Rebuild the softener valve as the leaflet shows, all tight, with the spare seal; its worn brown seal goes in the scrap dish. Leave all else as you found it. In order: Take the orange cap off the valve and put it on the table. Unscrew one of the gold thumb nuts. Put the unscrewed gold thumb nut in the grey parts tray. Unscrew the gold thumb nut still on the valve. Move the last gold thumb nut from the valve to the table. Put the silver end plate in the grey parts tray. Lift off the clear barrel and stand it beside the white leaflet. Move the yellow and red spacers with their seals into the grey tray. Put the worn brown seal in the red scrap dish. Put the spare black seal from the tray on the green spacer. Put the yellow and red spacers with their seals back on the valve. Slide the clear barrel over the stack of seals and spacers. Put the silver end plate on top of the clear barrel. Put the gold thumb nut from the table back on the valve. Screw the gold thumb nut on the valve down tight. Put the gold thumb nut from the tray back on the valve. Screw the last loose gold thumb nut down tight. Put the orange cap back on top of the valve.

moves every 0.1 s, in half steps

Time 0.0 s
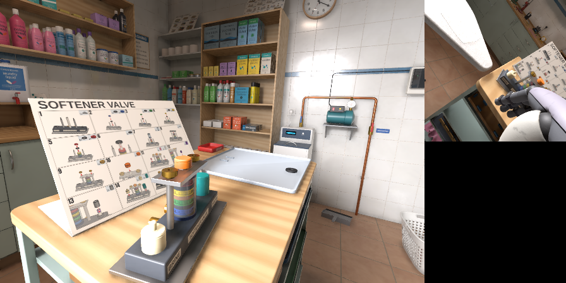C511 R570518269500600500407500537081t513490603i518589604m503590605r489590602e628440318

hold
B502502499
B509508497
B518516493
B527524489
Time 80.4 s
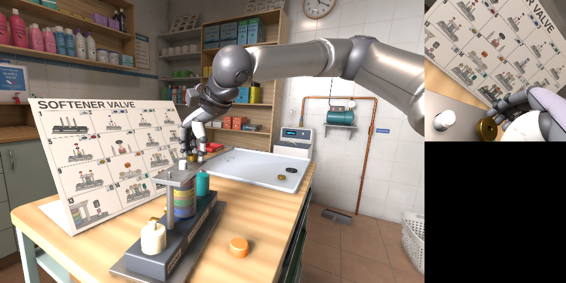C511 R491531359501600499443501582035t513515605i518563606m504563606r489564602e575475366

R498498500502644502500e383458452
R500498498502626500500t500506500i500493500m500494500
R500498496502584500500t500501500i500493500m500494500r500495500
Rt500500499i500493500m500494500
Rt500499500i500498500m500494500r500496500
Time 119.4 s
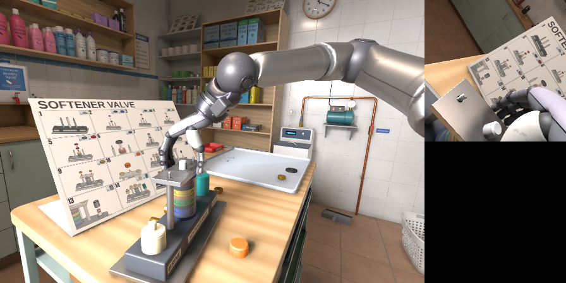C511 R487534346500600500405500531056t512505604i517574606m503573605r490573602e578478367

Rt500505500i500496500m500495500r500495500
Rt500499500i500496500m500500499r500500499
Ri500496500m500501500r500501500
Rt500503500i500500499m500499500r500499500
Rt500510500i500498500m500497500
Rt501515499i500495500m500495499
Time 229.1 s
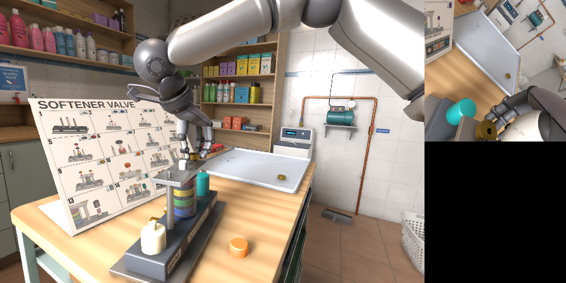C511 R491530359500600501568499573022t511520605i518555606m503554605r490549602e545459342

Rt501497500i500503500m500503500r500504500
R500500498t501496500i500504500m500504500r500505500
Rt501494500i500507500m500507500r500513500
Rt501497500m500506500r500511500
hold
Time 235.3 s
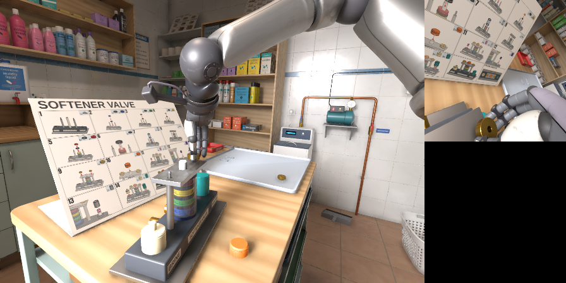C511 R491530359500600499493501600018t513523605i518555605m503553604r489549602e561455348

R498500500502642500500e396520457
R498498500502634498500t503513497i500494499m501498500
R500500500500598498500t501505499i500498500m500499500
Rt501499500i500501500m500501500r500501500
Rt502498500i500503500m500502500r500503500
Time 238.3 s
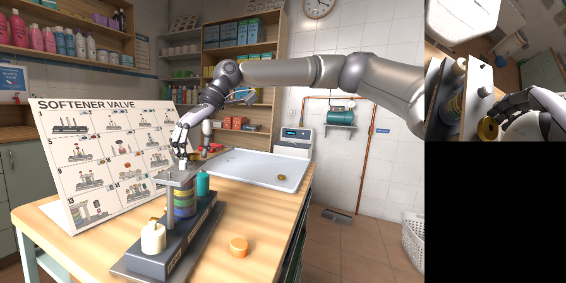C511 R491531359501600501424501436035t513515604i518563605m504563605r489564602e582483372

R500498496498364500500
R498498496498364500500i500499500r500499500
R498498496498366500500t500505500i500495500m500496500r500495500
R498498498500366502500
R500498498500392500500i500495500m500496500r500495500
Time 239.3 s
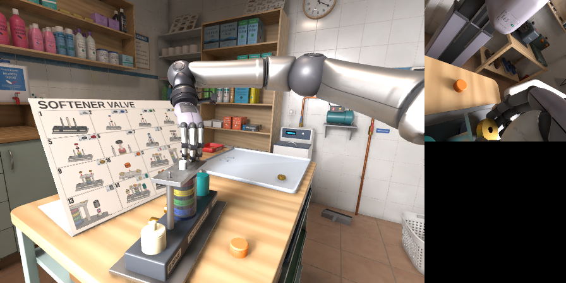C511 R491530359500600500528500404023t513522604i517559605m504557606r489552602e553486367

Rt500504500i501500500r500495500
Rt500503499i501497499m500497499r500499500
Rt500507498i500494499m500494499r500501500
Rt500505499
Rt501507499
Rt501508498i500495499
Rt501509498
Rt501508498
hold
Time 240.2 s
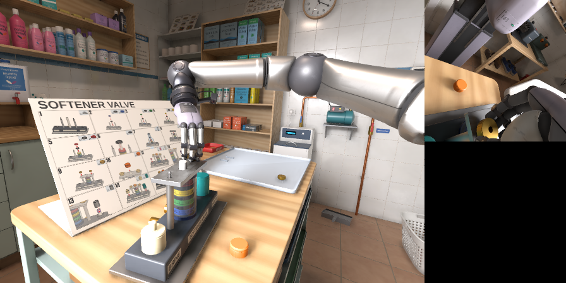C511 R491530359500600500528500404020t513524604i518557605m503556606r489551602e553486367

R500500498500528500500e523508512
R500500498502570500500
R502500498500610500500
R502498498500632500500
R502498498500640502500t502510497i499493498m500495498
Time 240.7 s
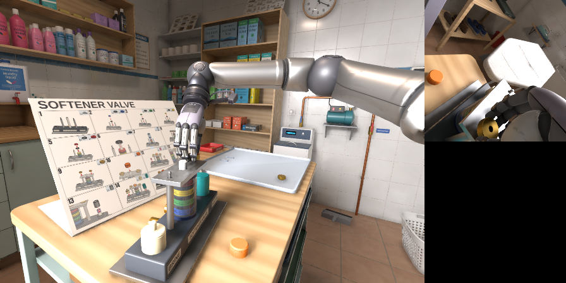C511 R491531359500600501469501405020t512524604i518557605m503556606r489551602e565486371

R500498498500642502500t502511497
R500498496498640502500t502511497i499492498e605488503
R498498496498636502500
R498498496498630502500
R498498496498622502500e538452479
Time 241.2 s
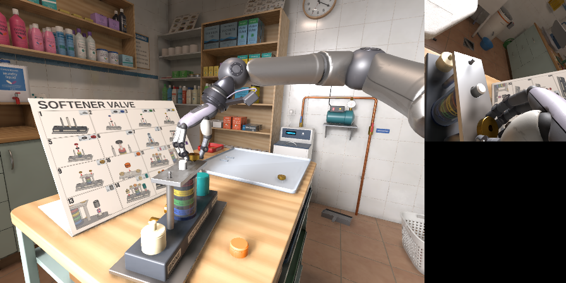C511 R491531359501600501404501472019t513525604i518557605m503555605r489551602e585481371

R498498498500614504500
R498498498500610502500
R498498498500612502500e472420456
R498498498500620502500
R498498500500630502500t501509497i500493498
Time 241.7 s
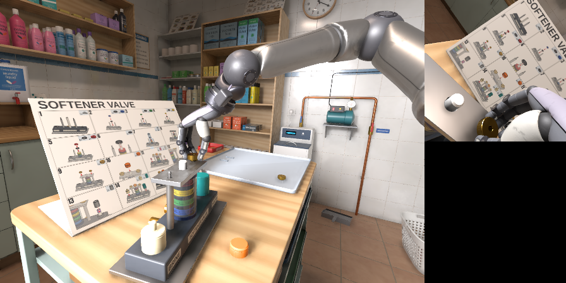C511 R491531359501600500414501550019t513524604i518557605m503555605r489551602e584467363

R498498500500636502500t501510497e406426432
R498498500502640502500t501512497i499492498
R498498500502642502500t501513496i499492498m501495499r500499500e385462430
R498498500502642502500t501514496
R498498500500642500500
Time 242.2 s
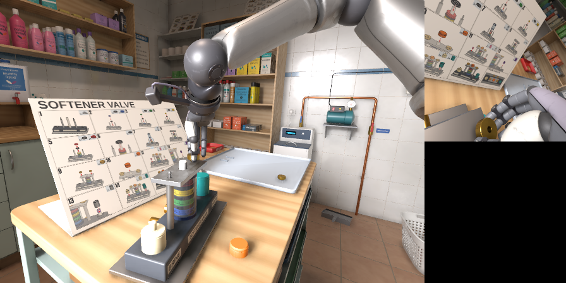C511 R491531359500600500496500600019t512523604i517555605m504553605r489550602e562455349

R498498500500642500500e395514451
R498498500500640500500t502514496i500494499m500497499
R500498500500612500500t502507498i500497499m500499499
R500498500500570500500t501500500i500501500m500500499
Rt501498500i500502500m500501500r500502500
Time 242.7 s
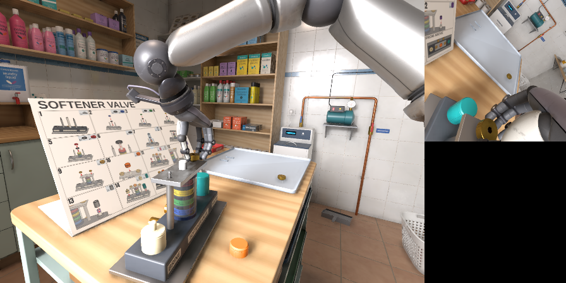C511 R491530359500600501568499573021t511522604i518556605m504555605r489550602e545458341

Rt501497500i500503500m500502500r500504500
Rt501497500i500504500m500504500r500505500
Rt501495500i500506500m500508500r500510500
Ri500504500r500510500
Rt501497500r500508500
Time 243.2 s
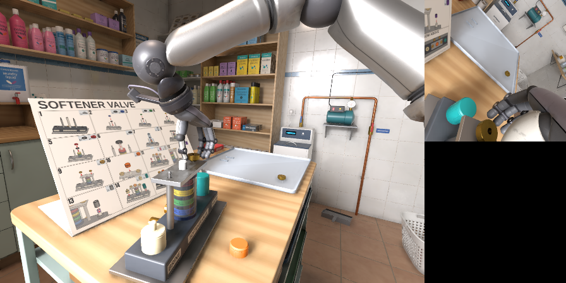C511 R491530359500600500569500572034t512516604i518562605m504562605r489561602e544459341

Ri500501500
hold
R500500498500474500500e515494511
R500500498500432500500
R500498498500396500500e567476526
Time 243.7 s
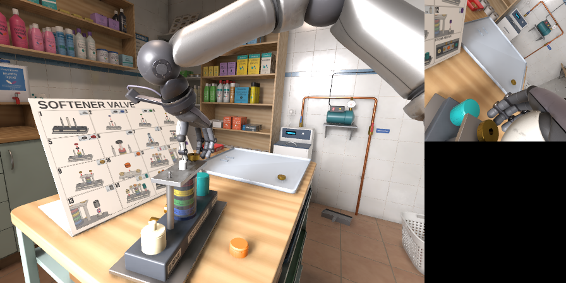C511 R491531359500600500553500585035t512515604i518563605m504563605r489564602e546458342

R502496496500374500500
R502496496500368500500e596488546
R501498494500366500500
R502498496500368500500e608518565
R502500496500368500500
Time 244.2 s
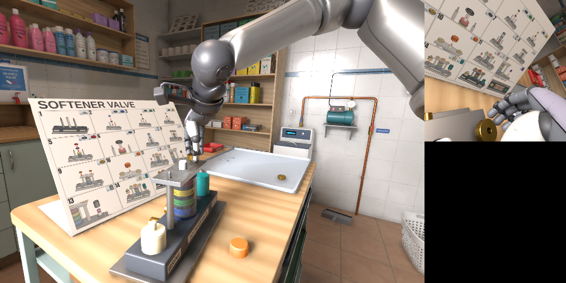C511 R491530359501600500463500593035t512515604i518563605m504563605r489564602e565455351

R502498496500368502500
R500498496500368502500e600570569
R500498496500370502500
R500500498500374500500
R500500500500376500500e543592552
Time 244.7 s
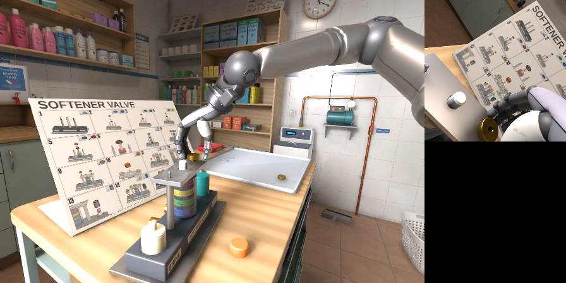C511 R491531358501600499403501526035t512515604i518563605m504563605r489564602e585469364

R500498500502378502500
R500498502500378502500
R500498500500374502500
R500498500500370502500
R500498498500366502500
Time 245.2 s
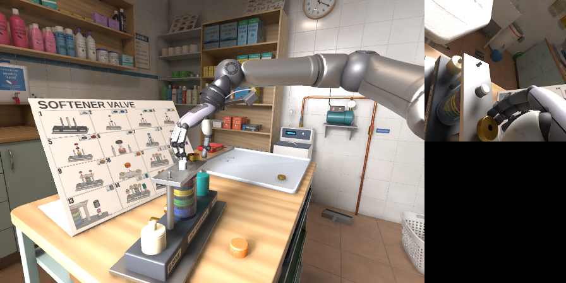C511 R491531359501600501419501442035t512515604i518563605m504563605r489564602e583483372

R500498496498364502500e408524502
R500498496498364502500
R498498496498364502500t500505500i500496500m500495500r500495500
R498498496500366502500
R500498496500378500500t500505500i500496500m500495500r500495500
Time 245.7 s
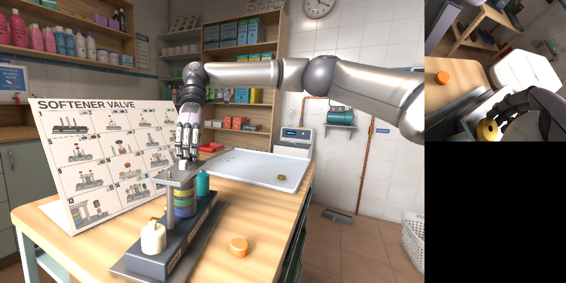C511 R491530359500600500492500400029t512518604i518560605m504560606r489560602e562486370

R500498496500418500500t500504500i500496500m500494500r500494500
R502498498500458498500t500504500i500496500m500495500r500494500
Ri500496500m500494499r500494500
Rt500499500i499500500m500499499r500495500
Rt501505499i500497499m500498499
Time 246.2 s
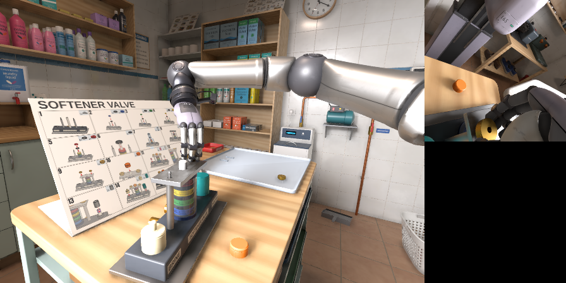C511 R491530359500600499528499404022t512521604i517558605m503555606r489551602e553486367

Rt501510497i500494498m500497498
R502500498502532500500t501514496i500492498m500495498
R502500498502576500500t501512497m500494498e565500526
R502498498502616500500
R502498498500634502500
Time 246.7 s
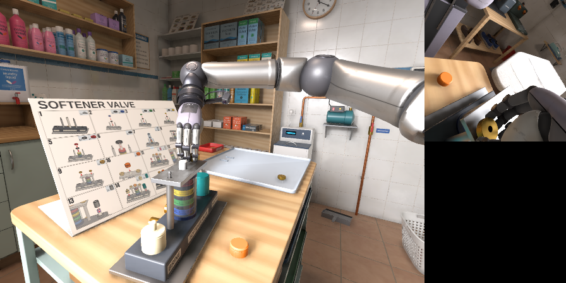C511 R491531359501600501486501401019t511524604i518557605m503555605r489550602e561486370

R502498498500640502500t503511497i499492498
R500498498500642502500
R500498498498640502500e600488501
R500498498498636502500
R500498498498628502500
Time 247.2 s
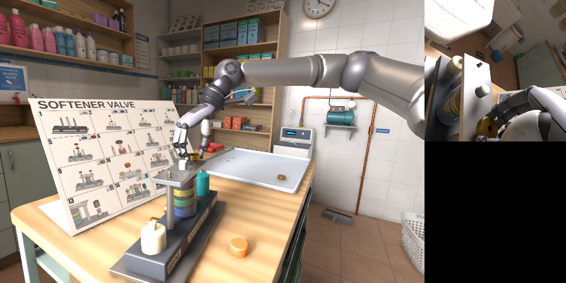C511 R491531359501600501410501457019t513524604i517557605m503555605r489550602e583483372

R498498496500620502500e536448477
R498498496500614502500
R498500496500610502500
R498500498500612502500e472422456
R498498498500620502500
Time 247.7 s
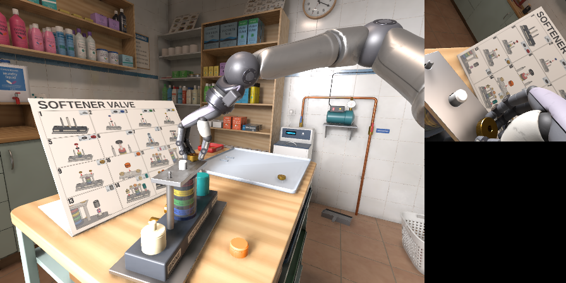C511 R491531359501600500407501536019t513524604i517557605m503554605r489550602e585470365

R498498500500630502500e424422440
R498498500502636502500
R498500500502640502500e391442429
R498500500502642502500
R498500500502642502500t500513497m501497499e386482436
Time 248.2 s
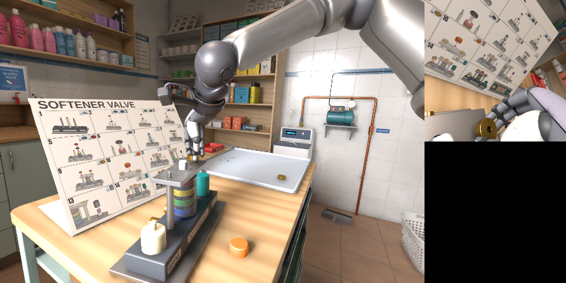C511 R491531359500600500477500597019t513523604i517555605m503553605r489550602e567456352

R498498500500642500500
R500500500500642500500e398516455
R500500500500640500500t502513497i500495499
R500500498500610500500t502506499i500498500m500499500
R500500498500566500500t501500500i500501500m499500500
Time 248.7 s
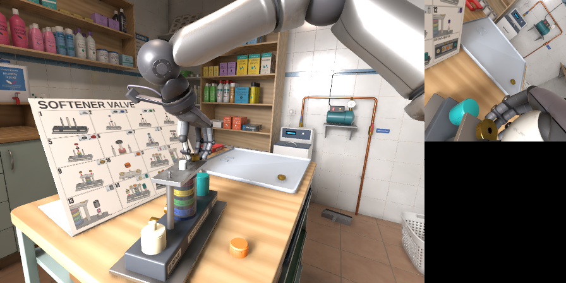C511 R491531359500600501564500577020t510522604i517555605m504554605r489550602e546458342

Rt501498500i500502500m500501500r500502500
Rt501497500i500503500m500502500r500504500
Rt501496500i500504500m500504500r500505500
Rt502494500i500505500m500508500r500510500
Rt502496500i500504500r500510500
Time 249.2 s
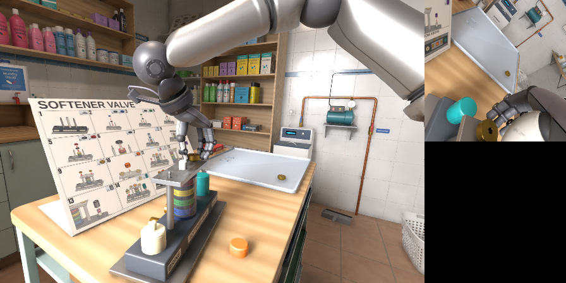C511 R491531359500600500569500572031t511516604i517560605m503560605r489558602e544459341

Ri500503500
hold
R502498498500498500500i500501500
R500498498500470500500e519494510
R500498498500428500500
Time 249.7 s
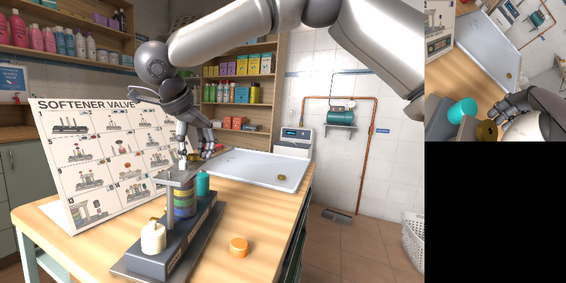C511 R491531359500600500563500577035t512515604i518563605m503563605r489564602e545459341

R500498498500392500500e569476528
R502498498500374500500
R502498496500368500500e596488546
R502498496500368500500
R502498496500368500500e610520565
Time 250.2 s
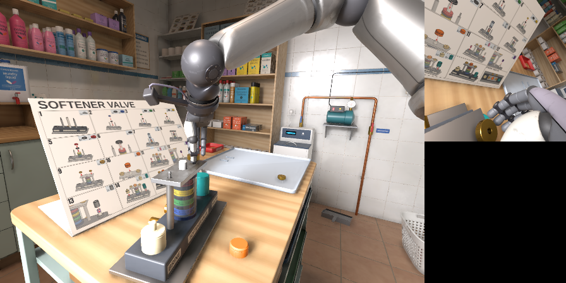C511 R491531359500600500489500599035t512515604i518563605m503563605r489564602e561455349

R502498496500368500500
R502498496500368500500
R500498496500368502500e600570567
R500498496500370502500
R500498498500374502500e565590558
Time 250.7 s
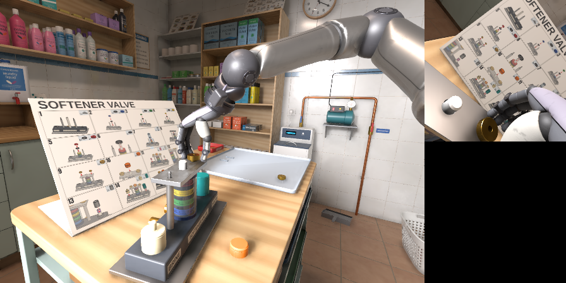C511 R491531359501600499409501541035t512515604i518563605m503563605r489564602e582466362

R500498500502376502500e541594553
R500498500502378502500
R500500502502376502500
R500500500500374500500
R500498500500370502500
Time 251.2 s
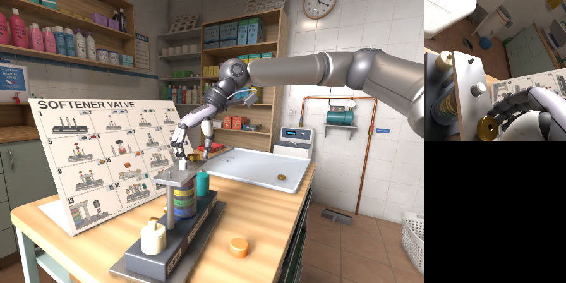C511 R491531359501600501410501456035t512515604i518563605m503563605r489564602e585482371

R500498498498366502500
R500498496498364502500
R500498496498364502500e393518493
R498498496498366502500t500505500i500496500m500495500r500494500
R498498496500366500500
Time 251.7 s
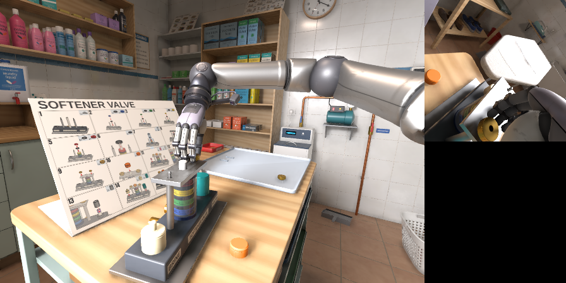C511 R491531359500600500484500401031t513517604i518561605m503561606r489561602e567486371

R500498496500382500500t500505500i500496500m500495500r500494500
R500498496500420500500t500504500i500496500m500494500r500494500
Rt500504500i500496500m500495500r500494500
Rt500504500i500496500m500494500r500494500
Rt500504500i500501500m500500499r500494500
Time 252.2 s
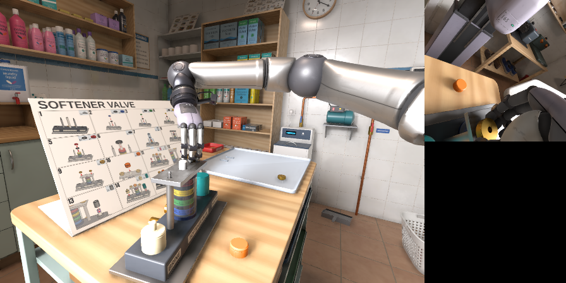C511 R491531359500600499528499404022t513522605i517557606m503555606r489552603e554487367

Rt500504499i500497499m500498499r500498500
R502500500502504500500t501509497i500494498m500496498
R502498498502536500500t501513496i500491498m500493498
R502498498502580500500
R502498498500618500500i499491498r500499500e601500533
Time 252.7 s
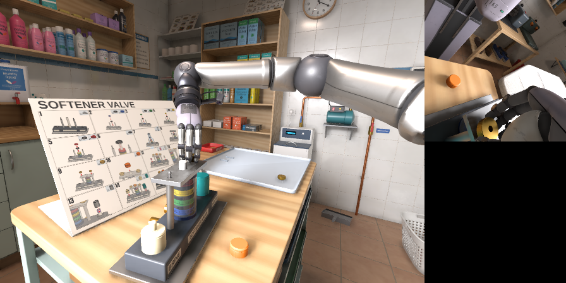C511 R491531359500600501504501400019t512524604i518557605m503555605r489551603e557486368

R502498498500636500500t502512497
R502498498498642500500t503512497
R500498498498642500500m501494498
R500498498498640502500
R500498498500634502500
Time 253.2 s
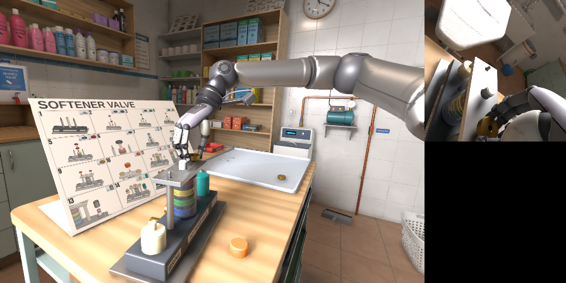C511 R491531359501600501424502435019t512525604i517557605m503555606r489550603e580484372

R500498498500626504500e559464485
R500498496500618504500
R500498498498614504500
R498498498498610502500e491426463
R498498498500614502500
